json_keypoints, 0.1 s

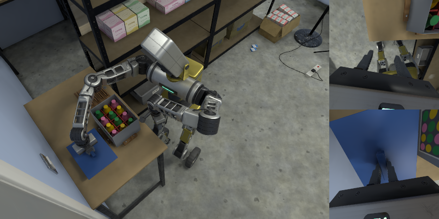R 577 -189 119, 0 0 -100, -97 23 0, 18. L 260 30 190, 0 0 -100, -48 -87 0, 60. Base. Camera 714 424 1295, -42 -32 -85, -58 82 -2
{"right": {"points": [577.0, -188.9, 238.8, 595.2, -193.7, 118.8, 558.6, -185.1, 118.8]}, "left": {"points": [260.7, 30.3, 310.1, 241.0, -5.1, 190.2, 279.9, 65.2, 190.0]}, "base": [0.0, 0.0, 0.000]}

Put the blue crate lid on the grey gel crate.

{"right": {"points": [553.1, -192.8, 286.8, 567.0, -196.7, 166.7, 538.0, -189.9, 166.8]}, "left": {"points": [260.5, 30.4, 310.2, 240.9, -4.9, 190.3, 279.7, 65.3, 190.1]}}
